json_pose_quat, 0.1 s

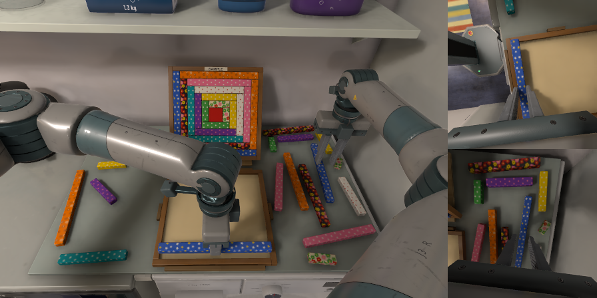R 677 -575 920, 0 0 -100, -6 -100 0, 33. L 405 -241 919, 0 0 -100, 100 1 0, 21. Base. Camera 129 -243 1492, 72 -2 -70, -1 -100 2
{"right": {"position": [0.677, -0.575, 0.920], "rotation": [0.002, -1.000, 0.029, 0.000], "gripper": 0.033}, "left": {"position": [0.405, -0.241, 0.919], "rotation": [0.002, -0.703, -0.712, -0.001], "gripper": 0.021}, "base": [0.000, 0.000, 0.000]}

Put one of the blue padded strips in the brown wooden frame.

{"left": {"position": [0.405, -0.241, 0.915], "rotation": [-0.004, -0.702, -0.712, 0.005], "gripper": 0.010}}
